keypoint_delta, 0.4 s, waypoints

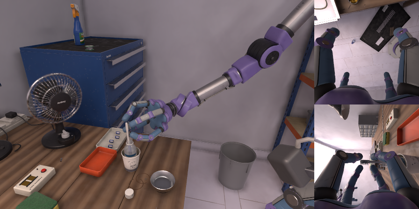R -84 351 582, -74 1 -67, 47 72 -51, 40, tips 0 -30 179, 29 0 179, 0 29 179, -30 0 179. L 199 240 69, 0 100 0, -38 0 93, 195, tips 0 110 179, 110 0 179, 0 -110 179, -110 0 179. Camera 1132, 1 41 91, 100 -2 0

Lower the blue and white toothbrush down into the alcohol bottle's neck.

R524493523481473521516527482t500481500i521500500m500520500r480500500 L500500500
